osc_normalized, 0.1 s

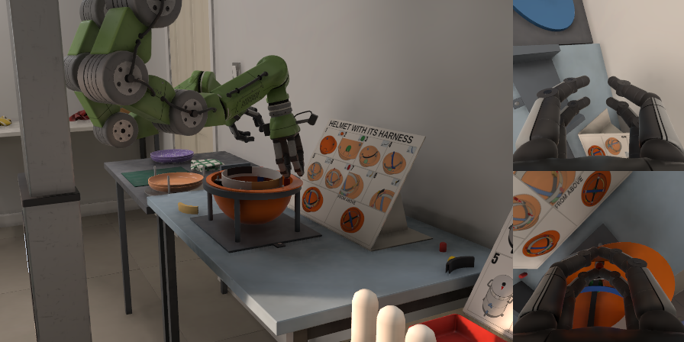R 470 -94 986, 17 -13 -98, -65 -76 -1, 0, tips 18 -6 147, 18 6 147, -18 7 146, -18 -6 146. L 547 317 1034, 74 20 -64, 67 -29 69, 26, tips 19 21 147, 18 -21 147, -18 -21 146, -18 21 147. Base. Camera -187 -1293 1293, 41 89 -22, 91 -42 -2

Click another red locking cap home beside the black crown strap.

[0.001, -0.003, 0.016, 0.000, 0.000, 0.000, 1.00, 0.000, -0.018, 0.006, 0.000, 0.022, 0.004, 0.000, 0.018, 0.005, 0.000, -0.013, 0.006, 0.000, -0.011, -0.004, -0.043, -0.004, 0.028, 0.59, 0.000, 0.000, 0.000, 0.000, 0.000, 0.000, 0.000, 0.000, 0.000, 0.000, 0.000, 0.000, 0.000, 0.000, 0.000]
